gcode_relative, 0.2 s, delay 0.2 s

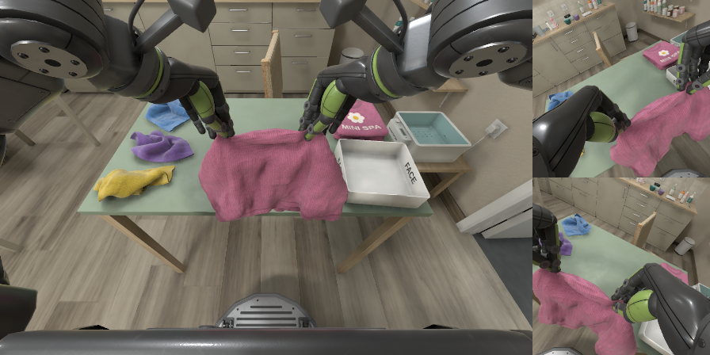R 374 -73 297, -3 33 -94, 100 9 -1, 0, tips 14 39 125, 23 51 126, 4 51 126, -13 47 121, -28 49 110. L 373 69 296, -4 -32 -95, -99 12 0, 0, tips 12 -47 123, 21 -47 125, 1 -52 128, -12 -47 122, -28 -49 110. Base. Head 0 52. Camera 97 0 520, 62 0 -79, 0 -100 0

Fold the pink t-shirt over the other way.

T1 G91 G1 X-8.4 Y-0.2 Z-8.4 A-0.4 B1.2 C0.3 S0.0
T1 M100 (thumb) 0.0 -1.0 0.0
T1 M100 (index) 0.0 1.0 0.0
T2 G91 G1 X-7.2 Y0.4 Z-7.6 A-0.2 B1.1 C-0.8 S0.4
